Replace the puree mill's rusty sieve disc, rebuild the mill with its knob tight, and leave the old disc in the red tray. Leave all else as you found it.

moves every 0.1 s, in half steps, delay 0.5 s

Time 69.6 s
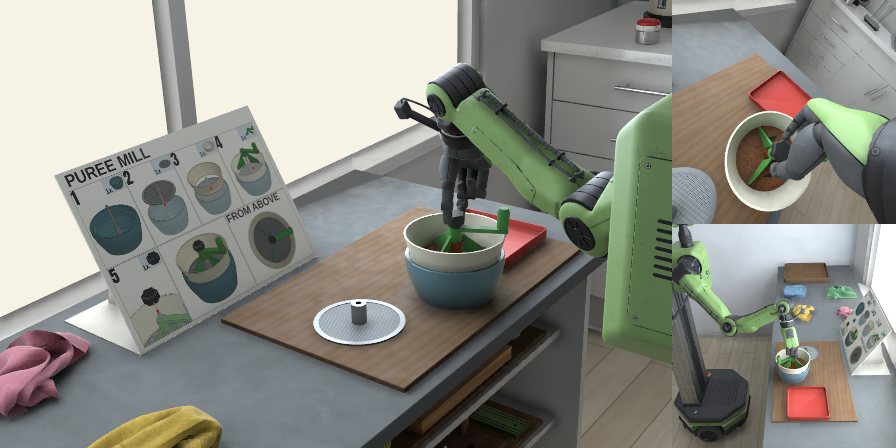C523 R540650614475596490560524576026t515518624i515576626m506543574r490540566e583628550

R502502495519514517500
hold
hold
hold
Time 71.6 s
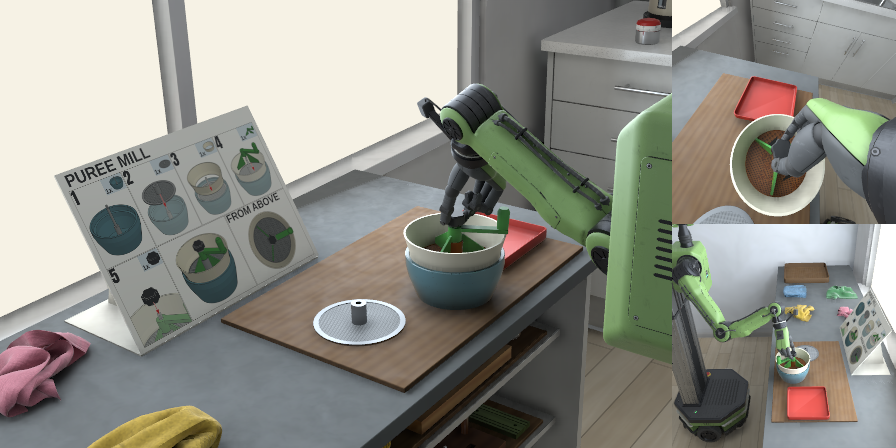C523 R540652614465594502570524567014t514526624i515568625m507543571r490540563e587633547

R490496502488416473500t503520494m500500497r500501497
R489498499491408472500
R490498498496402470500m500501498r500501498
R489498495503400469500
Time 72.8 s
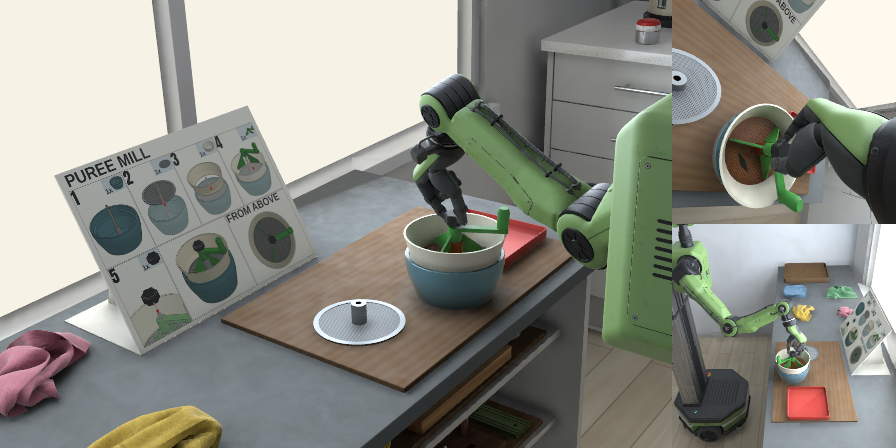C523 R539652614544589508440523576015t517526624i515567625m507545563r490542556e581631546

R500500496510482493500
hold
hold
Rt498515496i502486496
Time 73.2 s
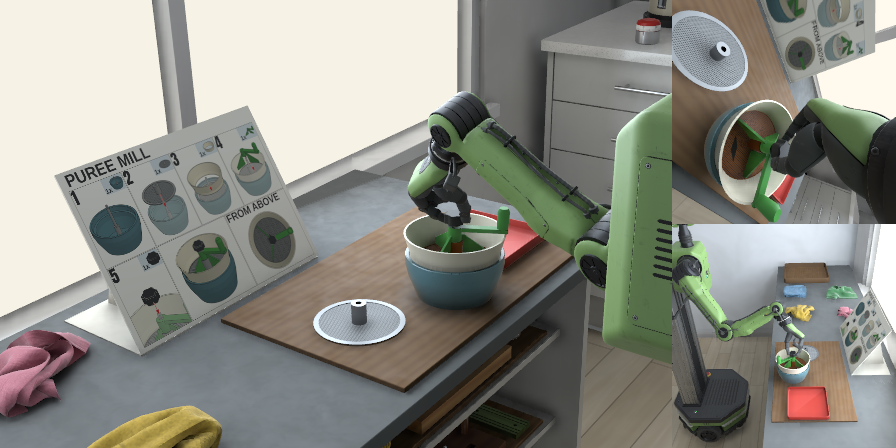C523 R539652613547578542416524549015t517526624i515567625m507545562r490543556e586638542

R499496497t500505499i501495499
Rt500499500i500501500
R500494500497504501500t500498500i500502500
R501492503489518506500t500497500i500503500
R500492504481536513500t500496500i500504500
R500494509476552518500t499495500i500505500m500499505r500498504
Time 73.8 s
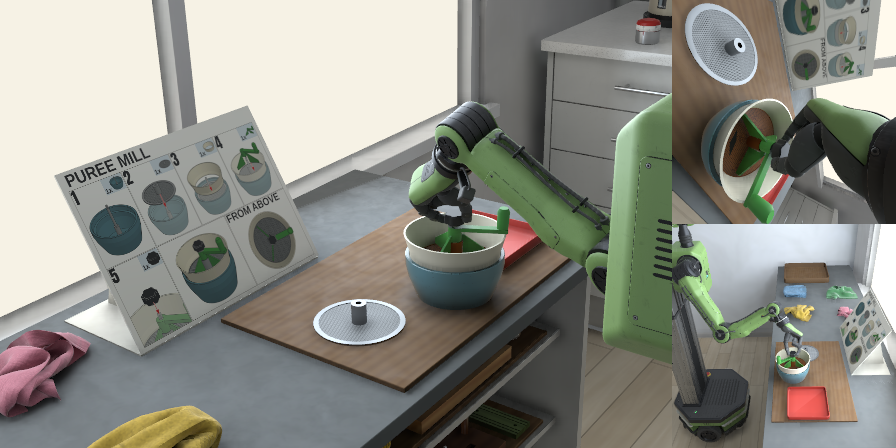C523 R539652613546576546414524546016t517525624i515567625m507545562r490544556e588639540

R502496510475562522500i500505500m500498507r500497506
R504496511478570525500t498498500m500499509r500497507
R505498509481580527500r500499505
R507498508486588531500m499500504r500500504
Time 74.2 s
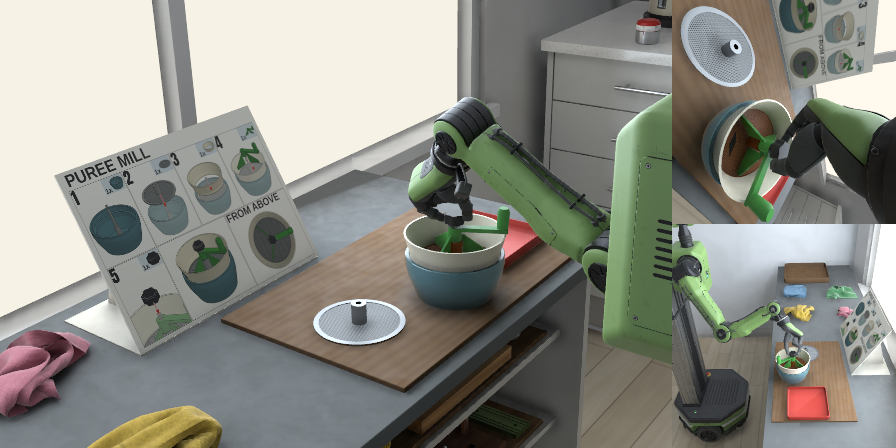C523 R539651613547580538418524553020t517523624i515570625m507545562r490544556e585636543

R508498506490592531500m499500503
R509498504496592529500
R508500501501590527500r500500501
R509502500504580524500
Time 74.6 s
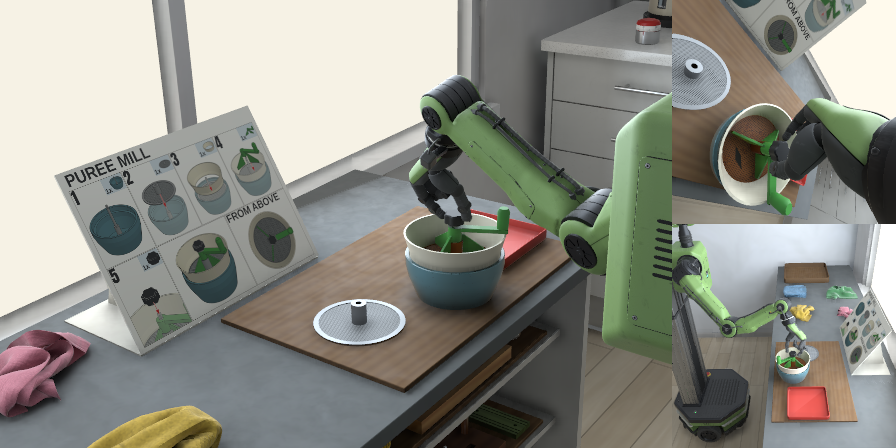C523 R539650614538592494455524586026t515518624i515575625m507543571r490540563e579628548

R508502497506568520500
R505502498505540513500
hold
hold
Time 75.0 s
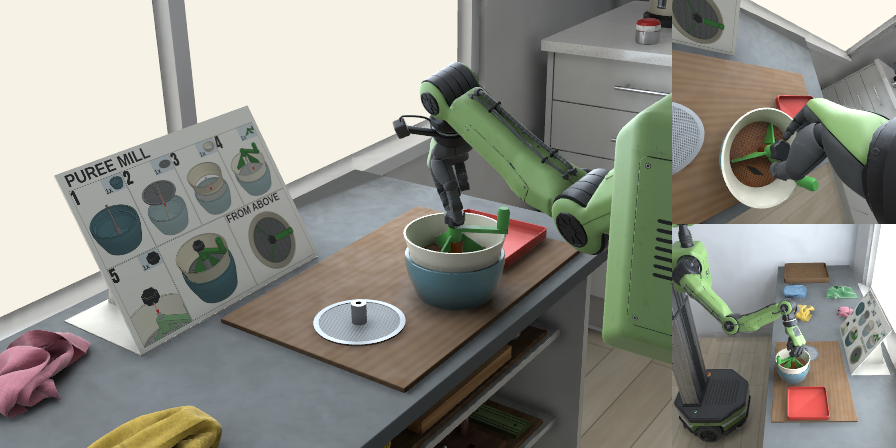C523 R540650614504597475515524596026t515518624i515576625m506543574r490540566e579625551

R500498500500500500500
hold
Rt500504500i500496500
R500500500t500505500
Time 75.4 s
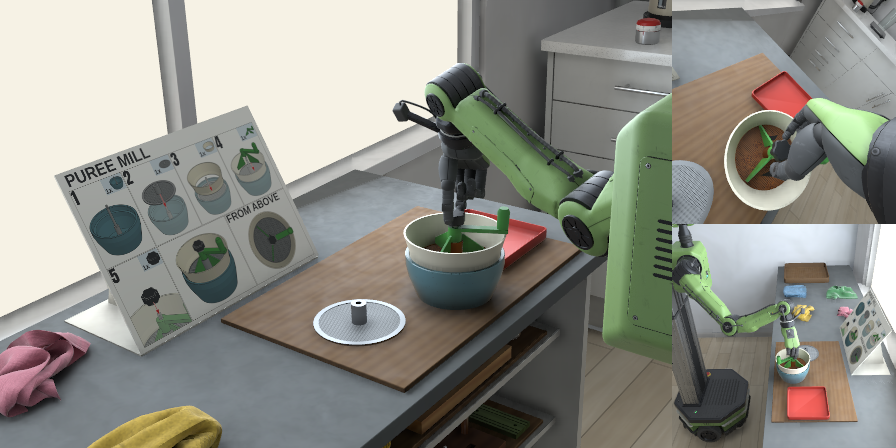C523 R540651614487597479543524587026t515518624i515576625m506543574r490540566e581627550

R500502500t500505500i500496500
R500504500t500504500i500496500
Rt500504500i500496500
R498502499t500504500i500496500
R498502499498496499500t500499500i500496500
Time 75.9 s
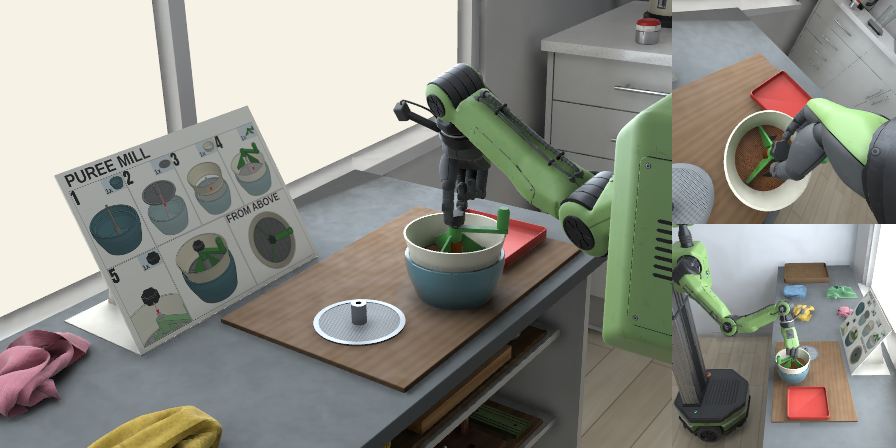C523 R540651614487597479543524587022t515521624i515574625m506543574r490540566e581627550

R497502501497474492500i500496500
R495500502496450485500t501507499i501494499m500500499r500500499
R493500501495430478500t501515497i502487497m500500497r500500497
R490500498496414474500t501521494i502482494
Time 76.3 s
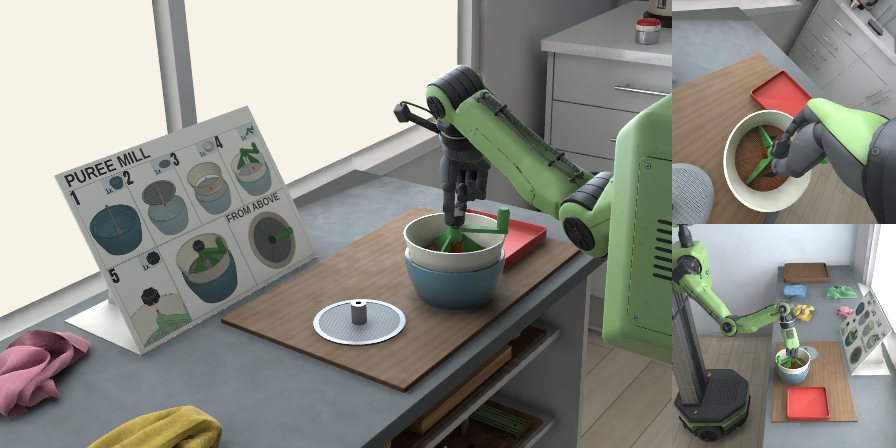C523 R540651614487597479543524587017t515524624i515570625m506543574r490540566e581627550

R489500495502404470500i502482494m501500497r500500497
R490500493508400468500t501520494i503481494m501500497r500500497
R493500492515402467500m500500497
R493502490519408469500m500500497r500500497
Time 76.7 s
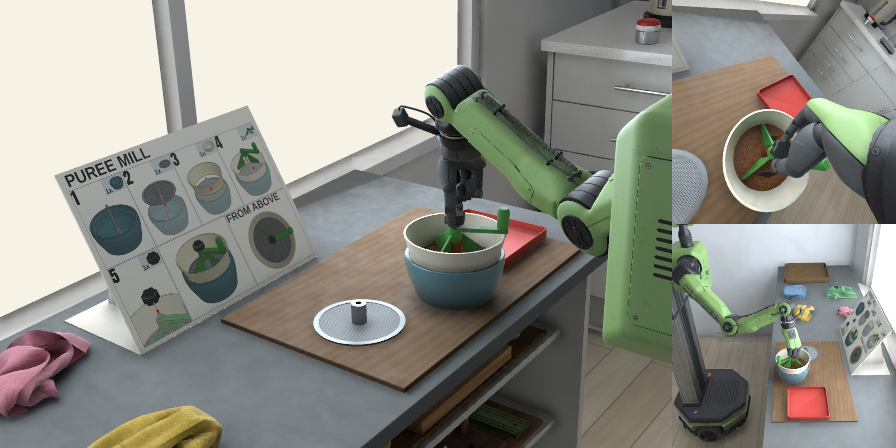C523 R540651614501597475520524595015t516525624i515568625m506543573r490540566e580626551

R496502489522422471500t500520494m500500497
R498502490524434476500m500500497r500501497
R497502492524446480500
R499502493520460485500m500501497r500501498
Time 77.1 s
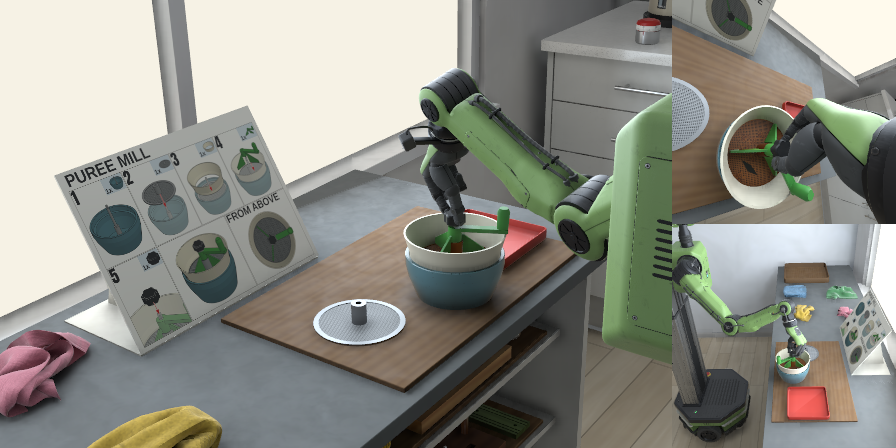C523 R539652614540592499450523583013t516527624i516567625m507543569r490540561e580630548

R500502496510478492500
Rr500501499
hold
R500500500500500500500
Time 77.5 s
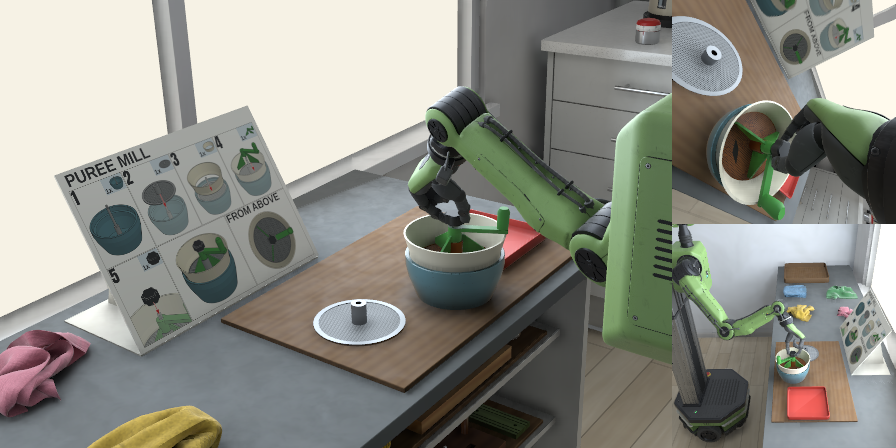C523 R539652613548581534420523556013t516527624i516567625m507543566r490541558e586638542

hold
Rt500516496i501486496m500501500
R500498500t500505499i500495499m500501500
R498498499t500499500i500501500m500499500
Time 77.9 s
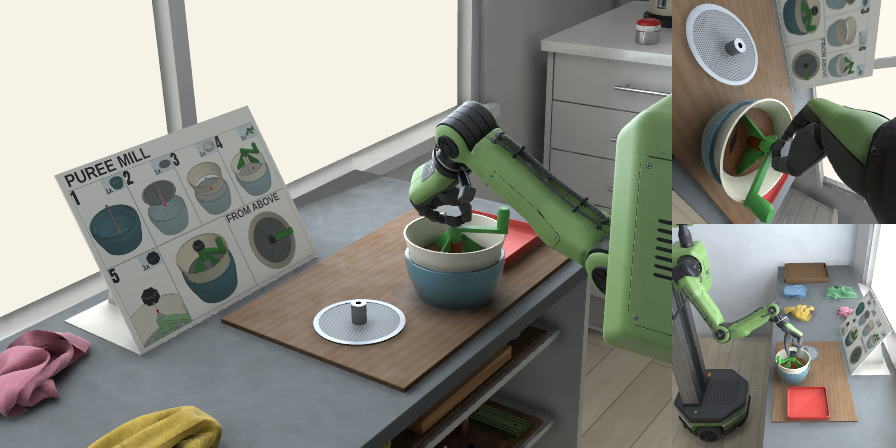C523 R539652613546576546414524546014t516527624i516566625m507544563r490542556e588639540

R498496499t500498500i501502500m500499500
R500494500497504501500t500498500i501504500
R501492503490518507500t500497500i501504500
R500494504482534511500t499493499i499506500m500499505r500499504
R500496509477548516500t499495499m500499507r500498506
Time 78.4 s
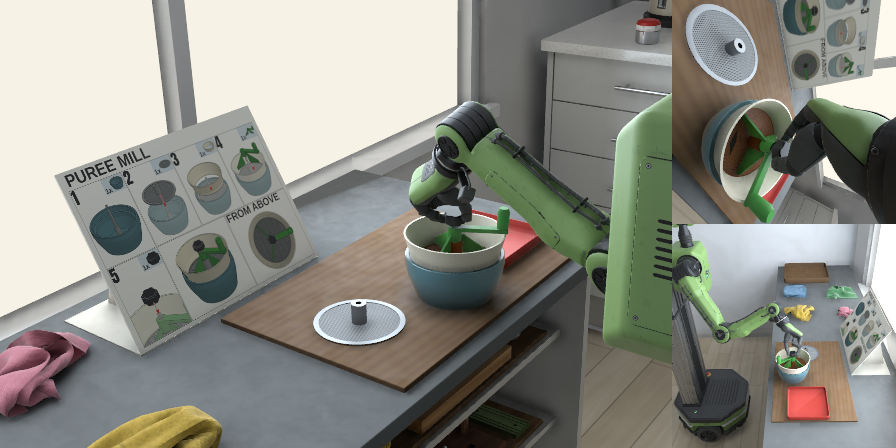C523 R539652613546576547414524546016t516525625i515567625m507545563r490542556e588639540

R500496509476556520500t499497500m500499507r500498507
R503496508478566523500m500501506r500499505
R505496509481576527500r500500503
R507498510485584528500i500501500r500500502
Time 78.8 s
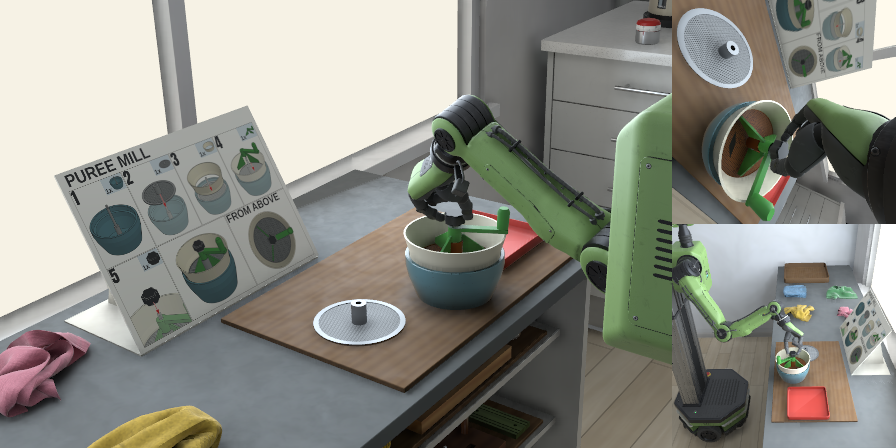C523 R539650613548581534420524555022t516521625i516572625m507544564r490542557e585636543

R507498508489592530500m500500501
R509498504495598531500
R510498502501600531500
R511498501506598529500
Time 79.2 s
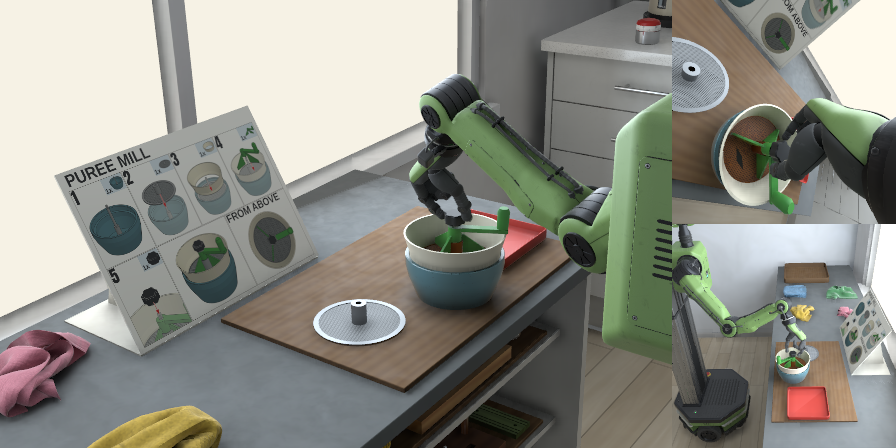C523 R539650614537593492458524587026t515518624i515575625m507544573r490540565e579629548

R511500496511590529500
R507502494515580529500
R507502494518568528500
R505500494516548523500
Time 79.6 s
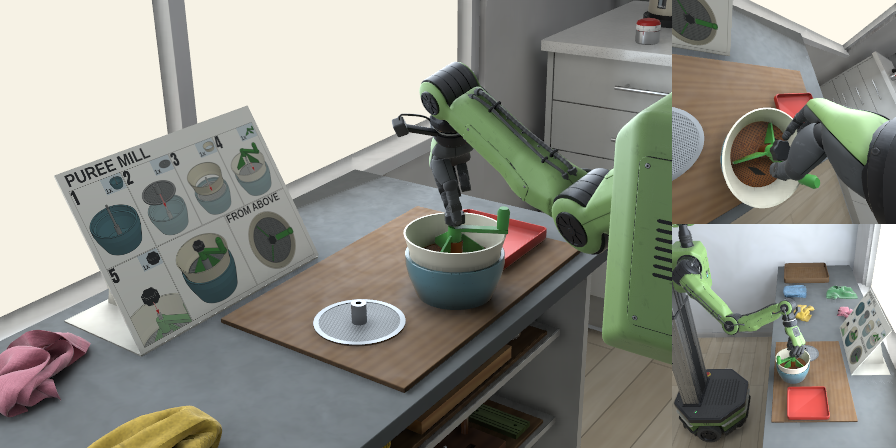C523 R540650614500597475522524595027t515518625i515576625m507544574r490540566e579625551

R505502494518532519500
R502504495525526522500
R503506493528524526500
R502502495518516519500
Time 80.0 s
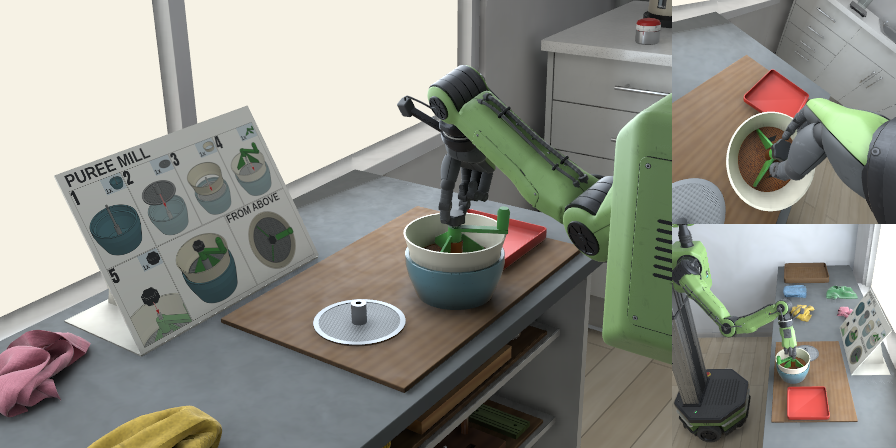C523 R540650614470595495565524572027t515518625i515576625m507544574r490540566e584630549

R501500498
R498500499502500501500
hold
R500500500
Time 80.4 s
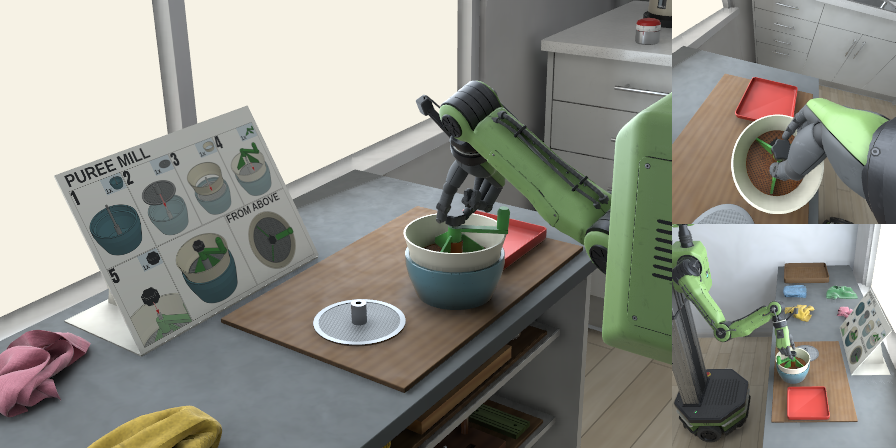C523 R540651613457589516574524563027t515518625i515576625m507544574r490540566e592636544

Rt500505500i500497500
Ri500496500
R499502502t500505500
R500504500t500505500i500496500
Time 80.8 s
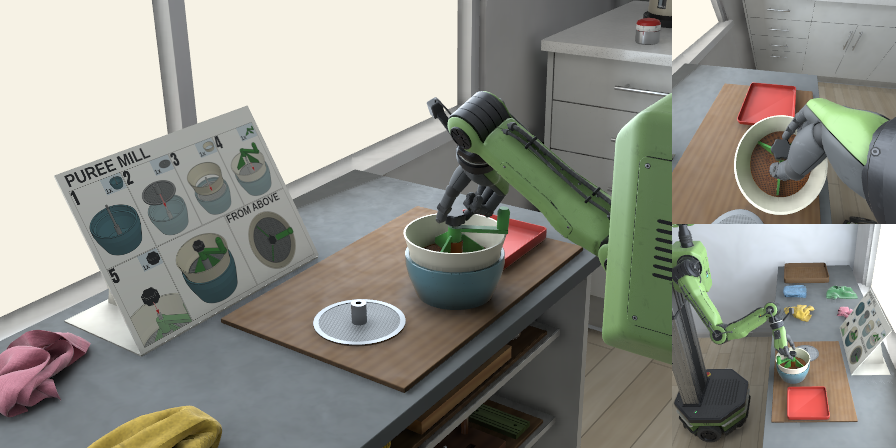C523 R540651613454587520574524562027t515518625i515576625m507544574r490540566e593637543

R501502498502500501500t500504500i500496500
R501502498503500503500t500504500i500496500
R500502500500500500500t500505500i500501500
R496500505484490486500t500504499i500497500
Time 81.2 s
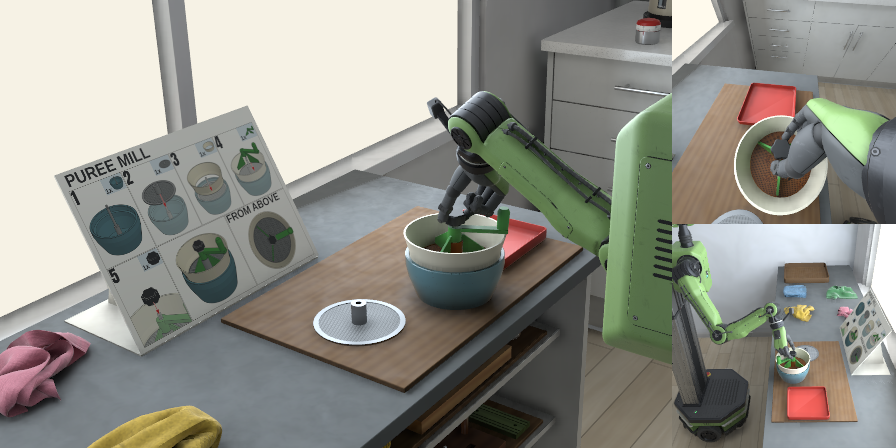C523 R540651613455587520574524562020t515523625i515572625m507544574r490540566e593637544

R495498506470480473500t500511497i501490498m500500498r500500498
R495498506472476474500t501518494i502482495m500500497r500500497
R498500505480474480500t502519494i503480494m500500497
R498498505483462479500t502519494i503480494m500500497r500500497
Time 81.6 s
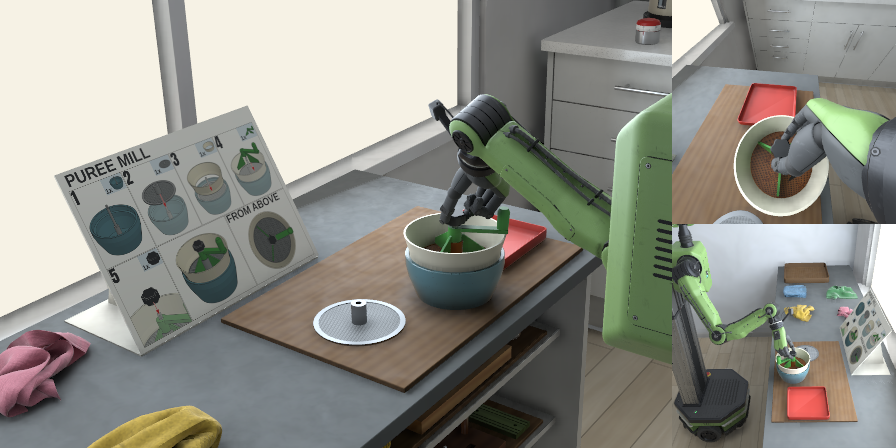C523 R541651613454586521574524563016t515526625i515570625m507544574r490540566e594638543

R495498506480444476500t502520494m500500497r500500497
R490498507484426473500i502482495m500500497
R489498504487410470500m500500497r500501497
R488498501493398468500
